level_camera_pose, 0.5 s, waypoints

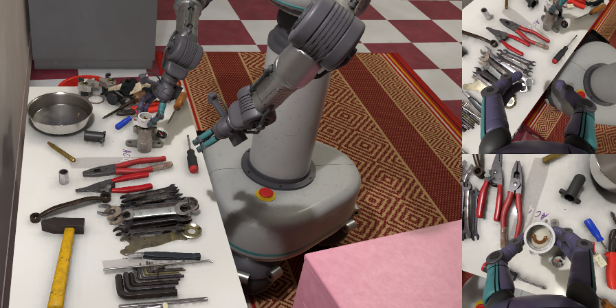R -103 753 1165, -42 87 -27, -54 0 84, 27, tips 0 -19 96, 8 19 96, -8 19 96. L 34 672 984, -42 78 46, 70 -4 71, 40, tips 0 26 96, 8 -25 97, -8 -25 97. Camera 838, 7 58 81, 99 -11 0
R474688541458587473446500584027t500500500i500500500m500500500 L508668496458578546570496571040t500500500i500500500m500500500

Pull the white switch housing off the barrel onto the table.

R474683541458587473446500584012t500508497i500493498m500493499 Lt500501500m500499500
